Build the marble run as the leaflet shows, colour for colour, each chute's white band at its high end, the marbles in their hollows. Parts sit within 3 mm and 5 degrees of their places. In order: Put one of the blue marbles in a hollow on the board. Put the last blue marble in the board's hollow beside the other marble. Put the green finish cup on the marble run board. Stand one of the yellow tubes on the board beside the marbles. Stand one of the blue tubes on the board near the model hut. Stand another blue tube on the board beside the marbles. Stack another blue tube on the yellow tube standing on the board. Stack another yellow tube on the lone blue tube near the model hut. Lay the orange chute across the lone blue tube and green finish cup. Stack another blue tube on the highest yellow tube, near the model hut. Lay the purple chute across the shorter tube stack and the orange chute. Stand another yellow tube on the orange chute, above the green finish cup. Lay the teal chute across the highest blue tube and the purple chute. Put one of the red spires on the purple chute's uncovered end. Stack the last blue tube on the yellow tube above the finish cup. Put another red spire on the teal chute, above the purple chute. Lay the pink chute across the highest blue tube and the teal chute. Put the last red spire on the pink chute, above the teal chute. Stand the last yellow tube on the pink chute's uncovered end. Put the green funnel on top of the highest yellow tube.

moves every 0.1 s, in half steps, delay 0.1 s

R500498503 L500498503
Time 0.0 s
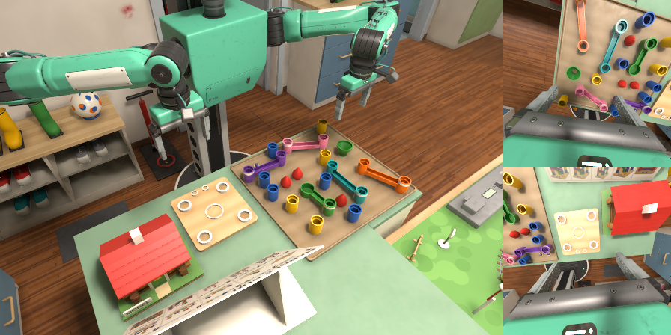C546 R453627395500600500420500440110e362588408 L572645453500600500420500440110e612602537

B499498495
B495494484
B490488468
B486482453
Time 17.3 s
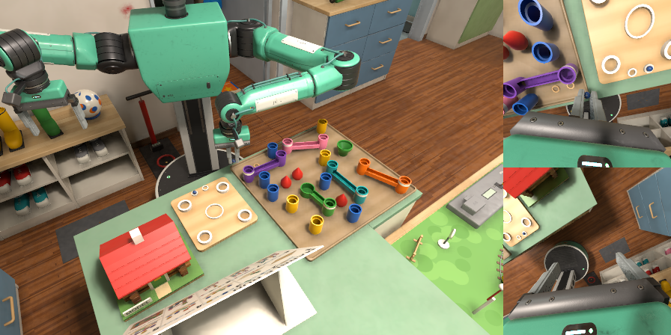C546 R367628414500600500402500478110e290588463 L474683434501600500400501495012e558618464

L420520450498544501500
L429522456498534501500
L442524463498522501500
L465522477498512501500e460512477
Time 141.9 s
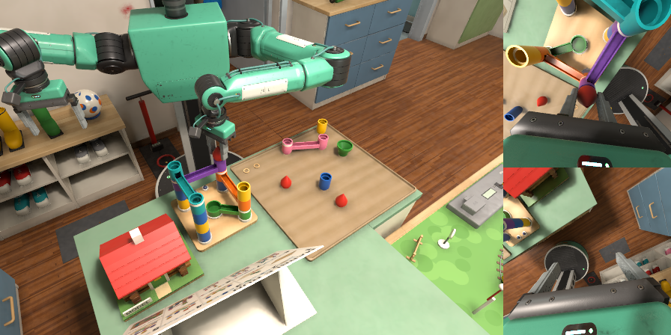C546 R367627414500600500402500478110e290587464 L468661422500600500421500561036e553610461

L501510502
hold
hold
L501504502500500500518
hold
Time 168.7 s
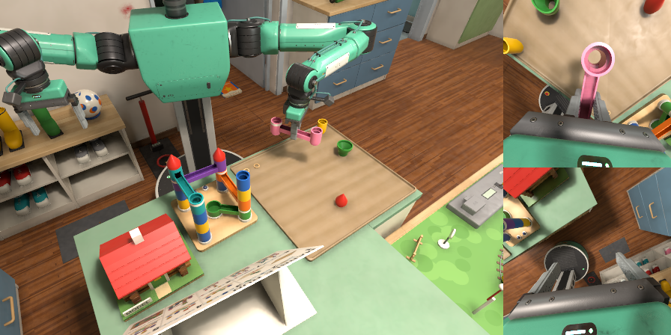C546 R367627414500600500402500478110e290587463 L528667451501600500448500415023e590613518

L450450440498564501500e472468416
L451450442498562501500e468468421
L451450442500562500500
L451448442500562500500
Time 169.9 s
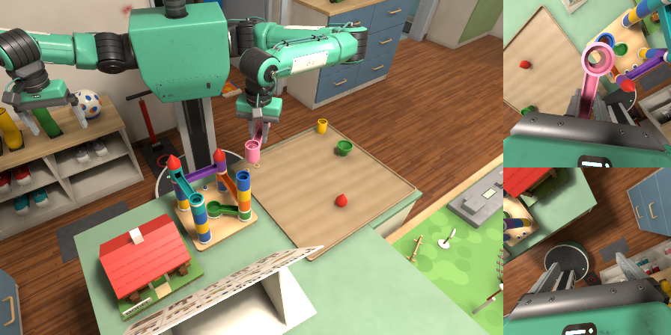C546 R367627414500600500402500478110e290587464 L495639411501600501407500537023e562599471

L443488431498562501500
L439494426498562501500e421496439
L437502423497558500500
L442508426497542500500
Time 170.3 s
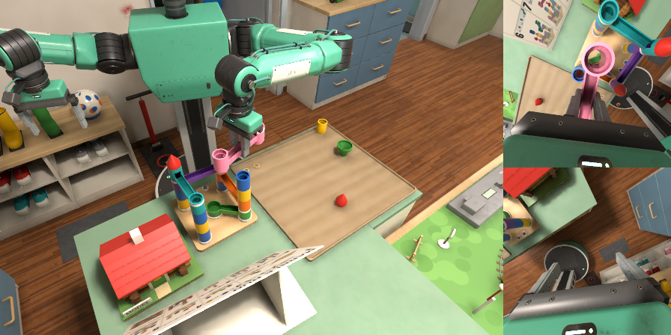C546 R367628414500600500402500478110e290588464 L482637395500600501433499574023e546599458

L450514437497524500500
L467516460
L484516479
L498508494500500500500
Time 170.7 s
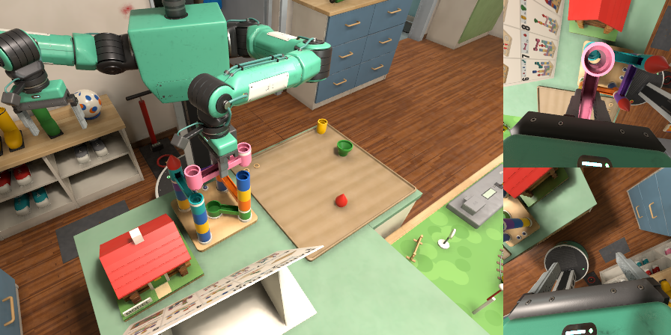C546 R367628414500600500402500478110e290588464 L473640383500600500446500584023e535601451

hold
hold
hold
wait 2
L504498505
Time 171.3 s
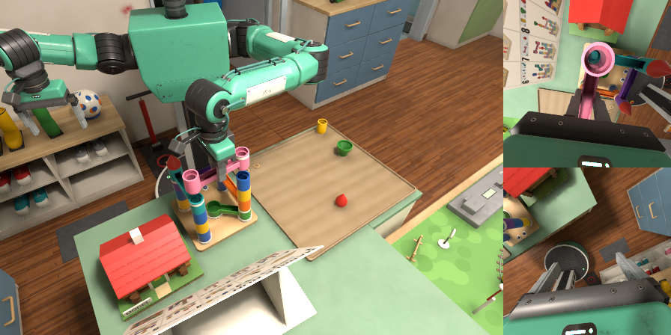C546 R367627414500600500402500478110e290588464 L472641383500600500446500584023e535601451

hold
hold
hold
L501510502
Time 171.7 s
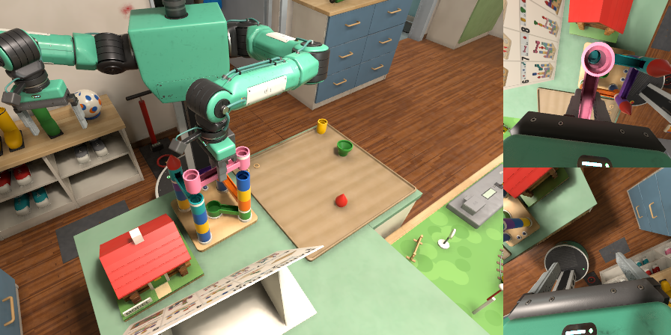C546 R367627414500600500402500478110e290588464 L473641383500600500446500584023e535601451

L501522502498502501500
L501530502
L501526502
L500516503
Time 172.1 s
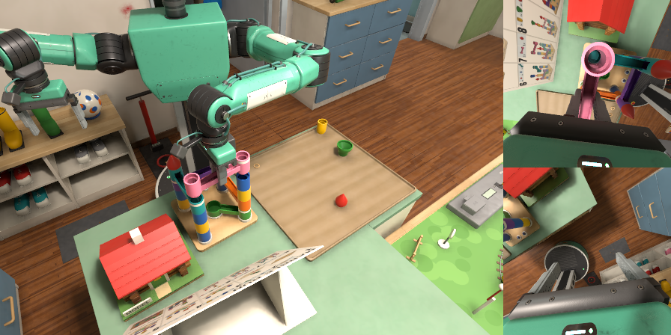C546 R367628414500600500402500478110e290588464 L473645383500600500447500585023e536604451

L501508504e495496496
Le496494498
hold
hold
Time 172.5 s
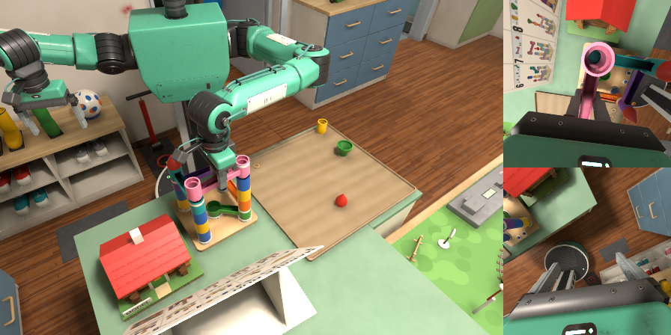C546 R367627414500600500402500478110e290588464 L473648383500600500447500585023e536604451

L501502502
L501506502
L501510502
L502514503
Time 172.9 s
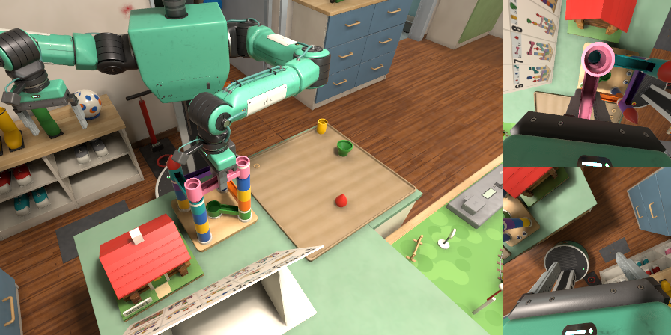C546 R367627414500600500402500478110e290588464 L473650383500600500447500585023e536605451

L502514503
L502508503
L500502503
hold
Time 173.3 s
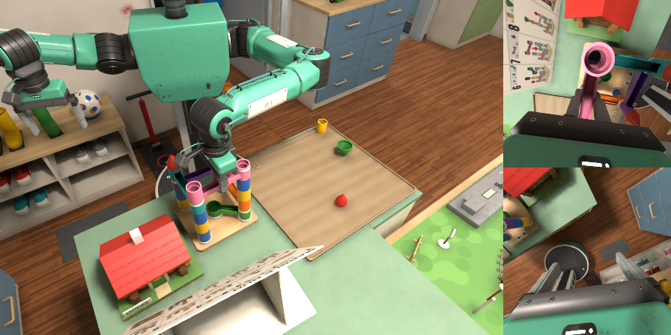C546 R367627414500600500402500478110e290588464 L473652383500600500447500585023e537606451

hold
hold
L501502502500500500519
hold
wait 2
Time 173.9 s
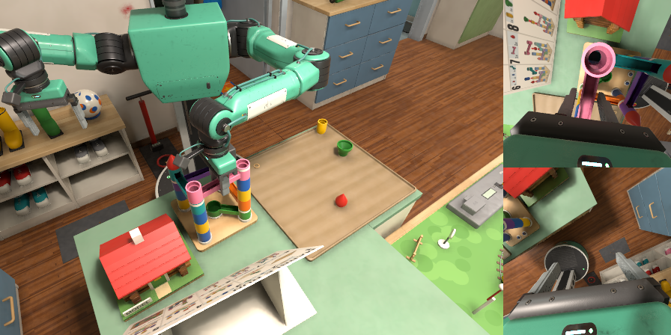C546 R367628414500600500402500478110e290588464 L473652382500600500447500585042e536606451

hold
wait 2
L502478503
L505454504
L520430507500496500500
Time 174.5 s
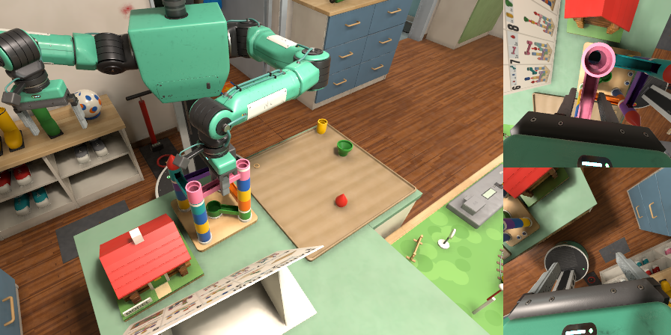C546 R367628414500600500402500478110e290588464 L473649383500600500447500585042e536604451

L544420515500494500500
L573432520500488500500e542470529
L596458525500484500500e559482538
L609484528500482500500e569496545
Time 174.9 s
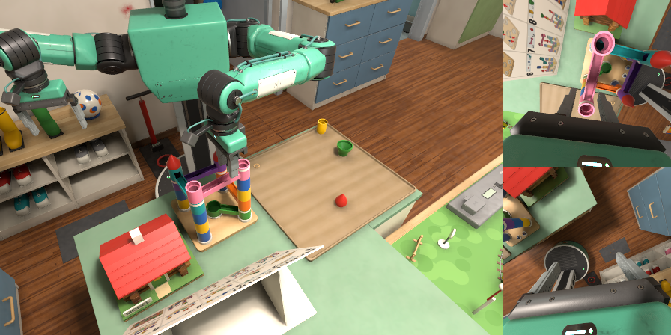C546 R367627414500600500402500478110e290587464 L484635385500600500441500581042e545598457

L612502528500480500503e571510547
L610514530500480500500e569518548
L607526529502480499504e564518552
L603540527502480499500
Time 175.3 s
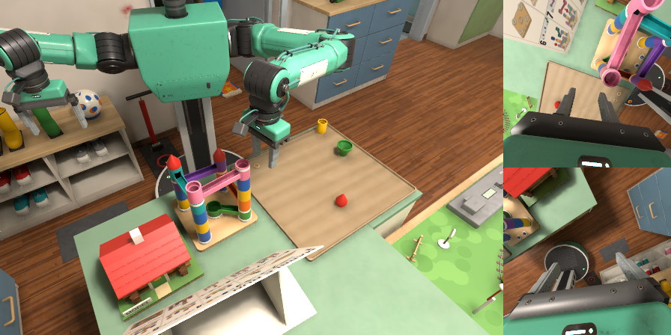C546 R367627414500600500402500478110e290587464 L507636391500600499430501572049e560601469

L599548525500478500504
L595556526500480500500
L594562525500480500503
L589566525500480500500e541528547
